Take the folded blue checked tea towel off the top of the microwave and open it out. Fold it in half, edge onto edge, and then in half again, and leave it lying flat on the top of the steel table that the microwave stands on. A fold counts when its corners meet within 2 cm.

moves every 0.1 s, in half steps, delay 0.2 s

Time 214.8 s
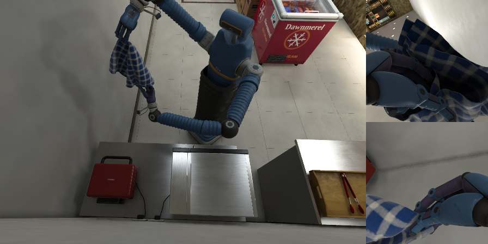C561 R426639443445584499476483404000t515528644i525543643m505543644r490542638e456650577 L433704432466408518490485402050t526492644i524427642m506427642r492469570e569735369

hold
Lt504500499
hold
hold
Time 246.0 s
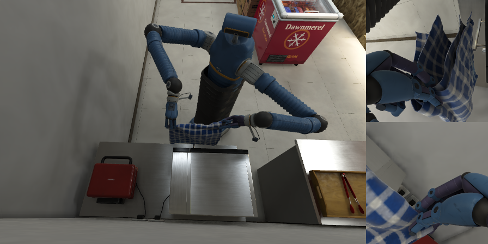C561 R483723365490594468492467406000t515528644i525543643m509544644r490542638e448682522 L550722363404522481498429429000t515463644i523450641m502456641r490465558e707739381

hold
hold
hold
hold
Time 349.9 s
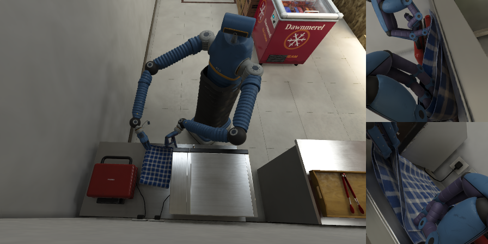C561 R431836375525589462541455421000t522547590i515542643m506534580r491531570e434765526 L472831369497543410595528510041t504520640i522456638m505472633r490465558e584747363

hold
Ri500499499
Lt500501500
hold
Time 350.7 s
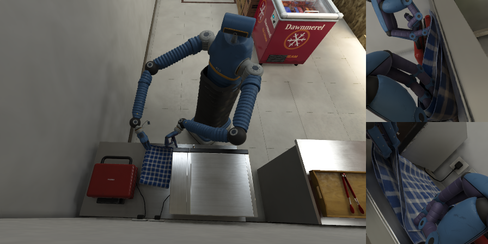C561 R431836375525589462541455421000t522547590i515542642m506534580r491531570e434765526 L472831369497543410595528510042t504521640i522456638m505472633r490465558e584747363

R500500504 Lt500501500
hold
R500502504
Lt500499500
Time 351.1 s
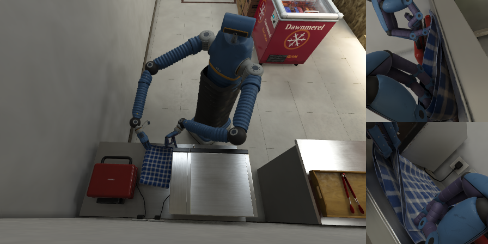C561 R431836376525589462542455421000t522547590i515542642m506534580r491531570e434765526 L472831369497543410595528510040t504519640i522456638m505472633r490465558e584747363

hold
hold
Ri501497498 Lt500501500
hold
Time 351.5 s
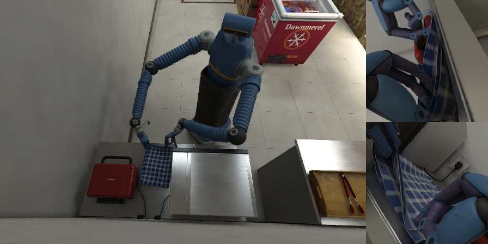C561 R431836376525589462541455421000t522547590i515543643m506534580r491531570e434765526 L472831369497543410595528510041t504520640i522456638m505472633r490465558e584747363

hold
Ri500496499 Lt500499500
R497502503
hold
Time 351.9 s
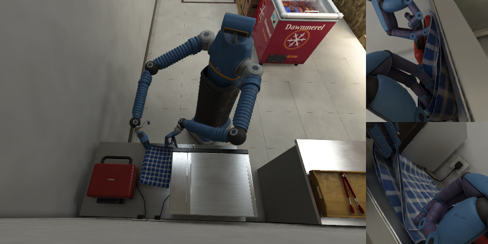C561 R431837376525589462541455421000t522547590i516543642m506534580r491531570e434765526 L472831369497543410595528510042t504521640i522456638m505472633r490465558e584747363

R495502504 Lt500501500
R493504505
R493502503
R493502503 Lt500499500
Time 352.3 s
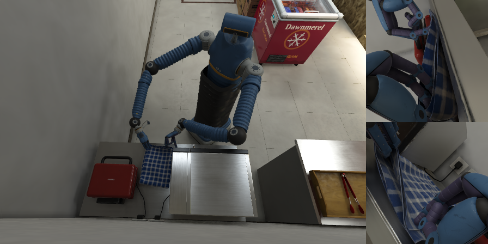C561 R430836376525589462542455421000t522547590i515543643m506534580r491531570e434765526 L472831369497543410595528510041t504520640i522456638m505471634r490465558e584747363

R493502503i501495498
hold
Lt500501500
hold
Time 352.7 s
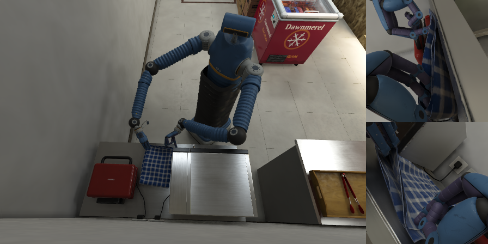C561 R429836376525589462542455421000t522547590i515543643m506534580r491531570e434766526 L472831370497543410595528510042t504520640i522456638m505470635r490465558e584747363

hold
R495502504i500494497 Lt500499500
hold
R493500505
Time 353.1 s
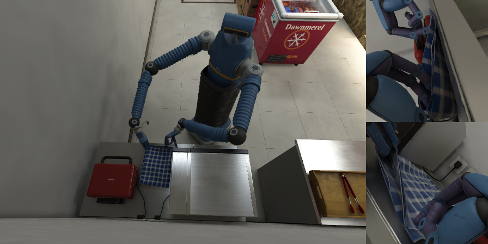C561 R429836376525589462541455421000t522547590i515543643m506534580r491531570e434766526 L472831370497543410595528510043t504521640i522456638m505470635r490465558e584747363

R493500505 Lt500501500
R493500505i501494498
R494500502
R494500502 Lt500499500
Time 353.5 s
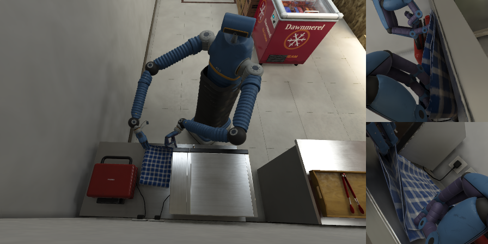C561 R428836376525589462541455421000t522547590i515542642m506534580r491531570e434766526 L472831369497543410595528510041t504519640i522456638m505469635r490465558e584747363

R495500504
hold
Lt500501500
hold
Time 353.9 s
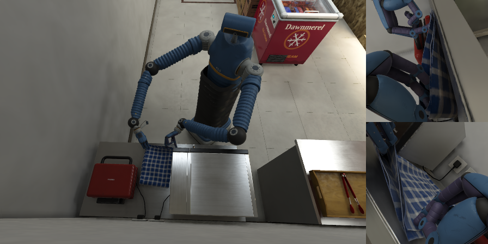C561 R428836376525589462542455421000t522547590i515542642m506534580r491531570e434766525 L472831370497543410595528510042t504520640i522456638m505469635r490465558e584747363

hold
R497500503 Lt500499500
R495500504
R493500503
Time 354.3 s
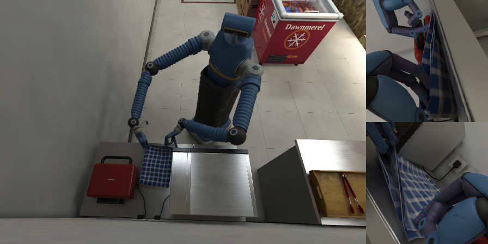C561 R428836376525589462542455421000t522547590i515542642m506534580r491531570e434766526 L472831370497543410595528510043t504521640i522456638m505469635r490465558e584747363

R493500503 Lt500501500
R493498505
R493500505
R493500503i500496498 Lt500499500
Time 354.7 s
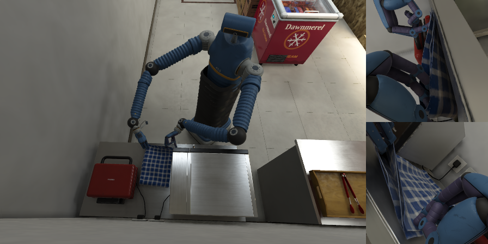C561 R427836376525589462542455421000t522547590i516541642m506534580r491531570e434766525 L472831370497543410595528510042t504519640i522456638m505469635r490465558e584747363

hold
hold
R500498504 Lt500501500
hold
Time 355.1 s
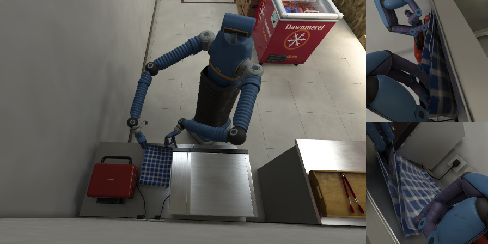C561 R426836375525589462541455421000t522547590i515541642m506534580r491531570e435766525 L472831370497543410595528510042t504519640i522456638m505469635r490465558e584747363

Ri500497498
Lt500499500
hold
Ri500498499 L498498505
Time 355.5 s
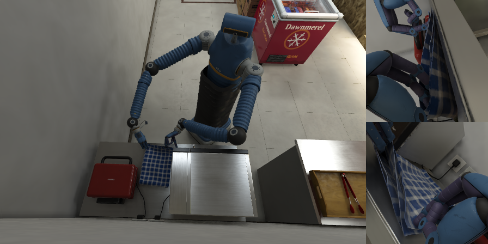C561 R426836376525589462541455421000t522547590i516540641m506534580r491531570e434766525 L472831369497543410595528510043t504521640i522456638m505470635r490465558e584747363

L489500511t500501500
Ri500499500 L487500518
L491498522
Ri499500500 L495498527t500499500
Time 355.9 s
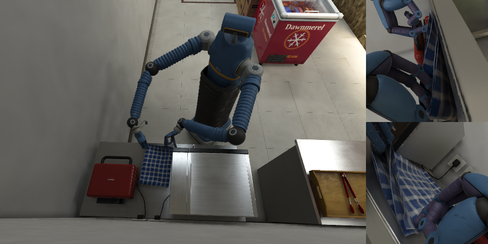C561 R426836376525589462541455421000t522547590i516540641m506534580r491531570e434766525 L471832371497543410595528510040t504519640i522456638m505472633r490465558e582747363

L498498529
Ri499500500 L500496528e481502507
Ri499500500 L501494525t500501500
Ri499501501 L501490525
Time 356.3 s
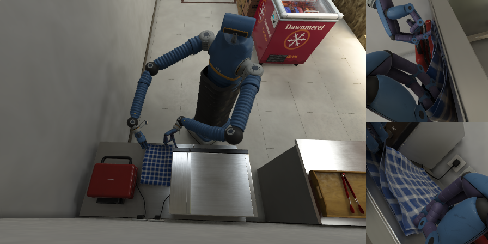C561 R426836376525589462541455421000t522547590i516540641m506534580r491531570e434765525 L470832376497543410595528510040t504519640i522456638m505472633r490465558e580749364

R501498502 L501486525
L501484525t500499500
L503484525
Ri499501500 L502484523
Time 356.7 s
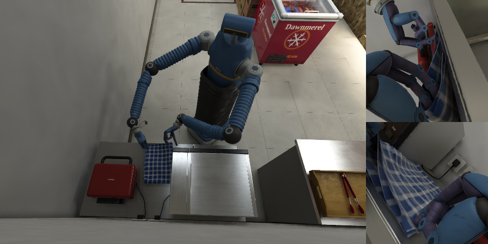C561 R425836376525589462541455421000t522547590i515541642m506534580r491531570e434766525 L470831381497543410595528510041t504521640i522456638m505472633r490465558e577748365

L502484523t500501500
L503486518
hold
Lt500499500
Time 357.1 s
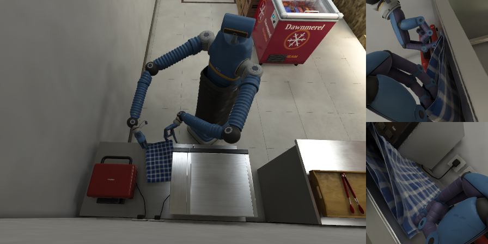C561 R425836376525589462541455421000t522547590i515542642m506534580r491531570e434766525 L470828385497543410595528510040t504519640i522456638m505472634r490465558e576748366

hold
hold
Ri499501501 Lt500501500
L504498499e498496501
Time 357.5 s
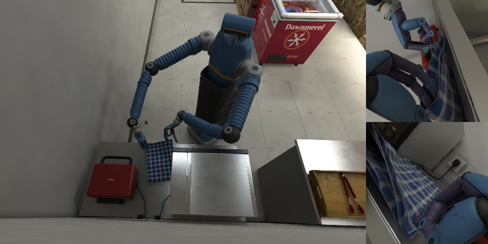C561 R426836376525589462541455421000t522547590i515542642m506534580r491531570e434766525 L470828386497543410595528510041t504519640i522456638m505471634r490465558e575748366

L505502490
L504502482t500499500
L506506481
L505504479t500499500
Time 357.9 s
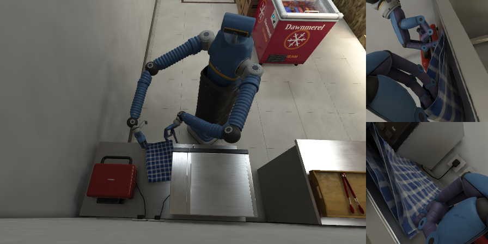C561 R425836376525589462541455421000t522547590i515543643m506534580r491531570e434765525 L470828385497543410595528510042t504520640i522456638m505471634r490465558e576747366

L503504480t500501500
Ri499500500 L503504480t500502499
L503502480
Ri499500499 L501500480t500499500e502498499
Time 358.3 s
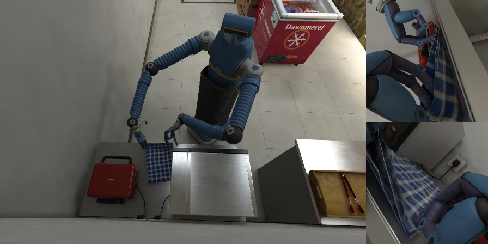C561 R425836376525589462541455421000t522547590i515542643m506534580r491531570e434766525 L471830379497543410595528510041t504520640i522456638m505472633r490465558e579748365

L501500480t500501500
L500500478t500502499
Ri499499500 L500500478t500501500
L501500480t500499500
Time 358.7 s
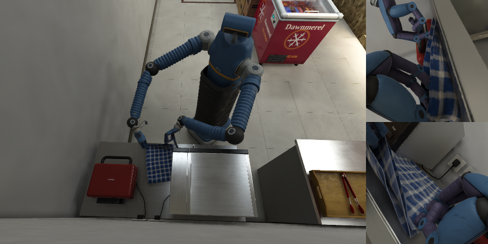C561 R426836376525589462541455421000t522547590i515543642m506534580r491531570e435766525 L471831374497543410595528510041t504521640i522456638m505472633r490465558e580747364

L501500480t500499501
L501498485t500499500
L500498494
Ri500498499 Lt501497500
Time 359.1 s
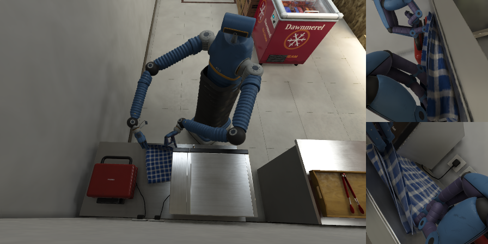C561 R426836376525589462541455421000t522547590i515543642m506534580r491531570e434766525 L471831370497543410595528510042t504521640i522456638m505472633r490465558e583747363

Lt501494501
Lt500499500
Lt499504499
Lt499504499
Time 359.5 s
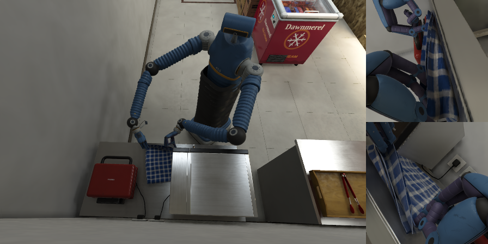C561 R426836376525589462541455421000t522547590i515542642m506534580r491531570e434766525 L471832369497543410595528510038t504517640i522456638m505472633r490465558e583747363

L502496499t500504499
Lt500501500
hold
L501498502t500499500
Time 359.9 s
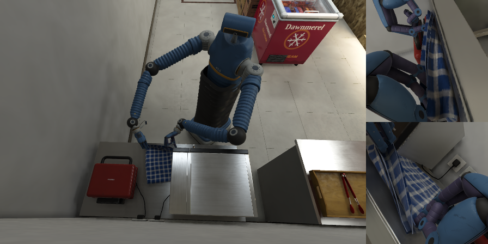C561 R426836376525589462541455421000t522547590i515542642m506534580r491531570e435766525 L471832369497543410595528510042t504521639i522456638m505472633r490465558e583747363

Lt500498500
hold
Ri500498499 L501496504t500501500
L502494510t500504499
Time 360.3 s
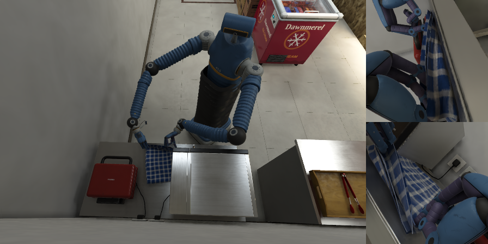C561 R426836376525589462541455421000t522547590i515542642m506534580r491531570e435766525 L471832369497543410595528510042t504521639i522456638m505472633r490465558e583747363

L501492519t500503499e487500505
L500492523t500499500e483498506
Ri500498500 L500492523
L500492523t500498501
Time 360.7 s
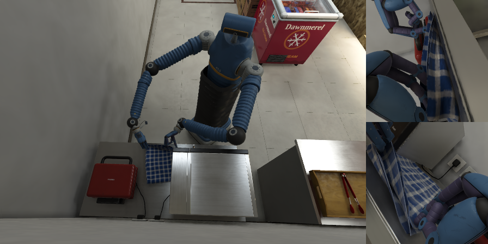C561 R426836376525589462541455421000t522547590i515542642m506534580r491531570e435766525 L471831371497543410595528510044t504524639i522456638m505472633r490465558e583747363

L498494524t500501500
L498496524t500501500
L498498522t500499500
L498500522
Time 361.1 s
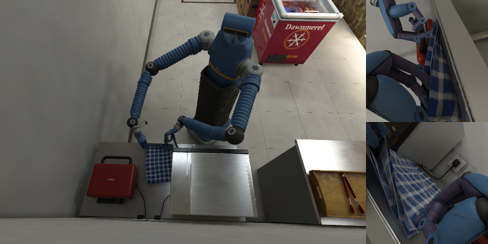C561 R426836376525589462541455421000t522547590i515542643m506534580r491531570e435766525 L471831376497543410595528510042t504522639i522456638m505472633r490465558e581747364

L498502522
L500502522t500501500e480508510
Ri500497499 L500502522
Lt500501500
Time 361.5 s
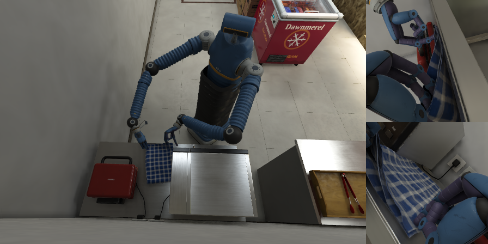C561 R426836376525589462541455421000t522547590i515542643m506534580r491531570e435766525 L471831380497543410595528510041t504520640i522456638m505472633r490465558e578749365

L500498506t500499500
Ri500498498 Lt500498500
hold
Lt500500501i501489504m500491505
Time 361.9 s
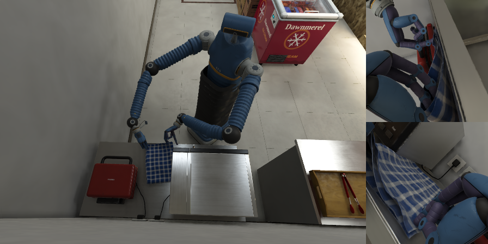C561 R426836376525589462541455421000t522547590i515542643m506534580r491531570e435766525 L470832382497543410595528510042t504521640i522456638m505472633r490465558e576749366

Lt500504499i500489503m500493501
Lt500504499i500490503m500493501
Ri500499500 Lt500501500i500494501m500493501
Lt500497501i501496501m500491503
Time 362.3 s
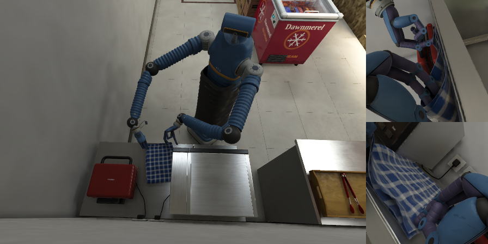C561 R426836376525589462541455421000t522547590i516541641m506534580r491531570e435766525 L470832382497543410595528510049t504521640i523448641m505466636r490465558e576749366

Lm501491503
Lm501491503
Lm501490503
Ri500499500 Lm500490503
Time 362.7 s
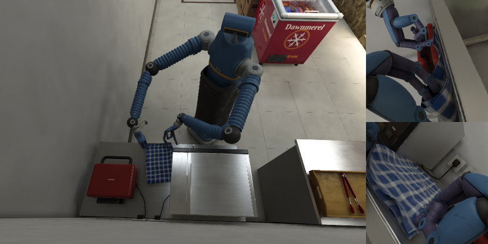C561 R426836376525589462541455421000t522547590i516541642m506534580r491531570e435766525 L470832382497543410595528510056t504520640i523442642m505456638r490465558e576749366

Lt500501500m500490503
Ri499500500 Lm500494502
hold
Lt500499500
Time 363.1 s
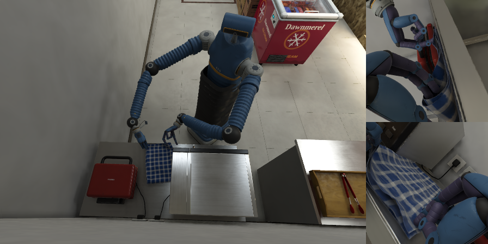C561 R425836376525589462541455421000t522547590i515541642m506534580r491531570e435766525 L470832382497543410595528510062t504520640i523442642m506443642r490465558e576749366

L501498504
L506500511
L511500519t500501500
L514500525
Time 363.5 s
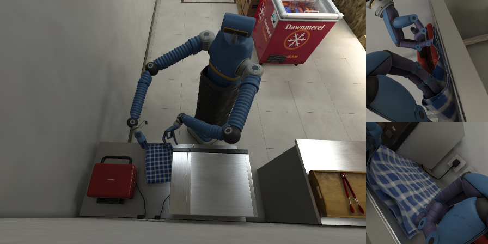C561 R425836376525589462541455421000t522547590i515542642m506534580r491531570e435766525 L470832382497543410595528510063t504520640i523442642m506442642r490465558e576749366

Ri499500501 L514500525
L510498526502500499500t500499500e493504503
L506496528504500500500e491500504
L504496528504500500500
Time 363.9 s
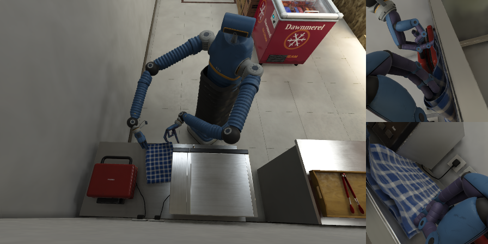C561 R425836376525589462541455421000t522547590i515542642m506534580r491531570e435766525 L473833386497543410595528510064t504521640i523442642m506442642r490465558e576751366

Ri499501500 L504494526504500500500t500501500
Ri499501500 L504494528504500499500
L504494526504500499500
L503496518t500499500
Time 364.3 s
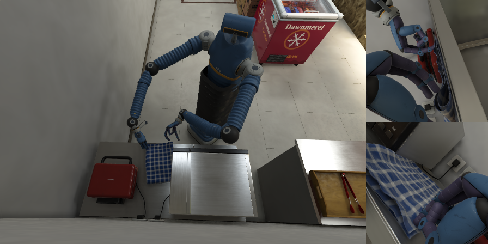C561 R425836376525589462541455421000t522547590i515542643m506534580r491531570e434766525 L474833393497546411595528511063t504520640i523442642m506442642r490465558e575751367

hold
Ri499501500
Lt500501500
L500492500502500499500t505496502i501502500m500502500r501504513
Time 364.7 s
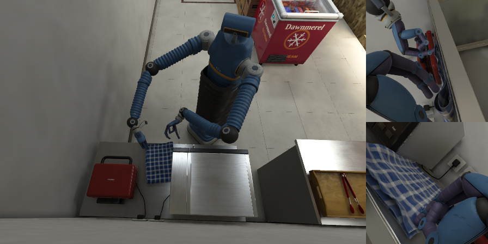C561 R425836376525589462541455421000t522547590i515542643m506534580r491531570e434766525 L474832396497547412596527511063t504520640i523442642m506442642r490465558e574752367

L498474494512502498500t511487501i501505500m500505500
L497456486523504493500t510492503m500505500e541462478
L497450475531506491500t506498500i500505500m500505500e551452477
L496456467531506491500t502501501
